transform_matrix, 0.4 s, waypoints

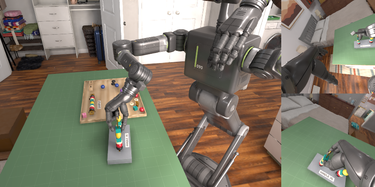R 571 -36 139, 15 27 -95, 88 -48 0, 12, tips 16 28 125, 15 65 126, 7 45 63, -10 43 56, -22 42 51. L 363 219 438, 0 0 -100, -100 0 0, 96, tips 15 12 123, 21 -106 124, 4 -106 125, -13 -107 122, -28 -104 102. Base. Camera 887 484 643, -55 -66 -51, -77 64 0
right matrix: 0.453 0.879 0.147 0.571 0.837 -0.476 0.270 -0.036 0.308 0.001 -0.951 0.139; gripper: 0.012; thumb: 0.016 0.028 0.125; index: 0.015 0.065 0.126; middle: 0.007 0.045 0.063; ring: -0.010 0.043 0.056; little: -0.022 0.042 0.051
left matrix: 0.001 -1.000 -0.004 0.363 -1.000 -0.001 0.000 0.219 0.000 0.004 -1.000 0.438; gripper: 0.096; thumb: 0.015 0.012 0.123; index: 0.021 -0.106 0.124; middle: 0.004 -0.106 0.125; ring: -0.013 -0.107 0.122; little: -0.028 -0.104 0.102
base: 0.000 0.000 0.000

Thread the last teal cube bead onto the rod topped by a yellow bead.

right matrix: 0.418 0.898 0.136 0.559 0.855 -0.439 0.276 -0.048 0.308 0.001 -0.951 0.203; gripper: 0.017; thumb: 0.016 0.024 0.125; index: 0.015 0.069 0.125; middle: 0.007 0.043 0.072; ring: -0.010 0.041 0.063; little: -0.021 0.039 0.058
left matrix: 0.001 -1.000 -0.004 0.364 -1.000 -0.001 0.000 0.219 0.000 0.004 -1.000 0.438
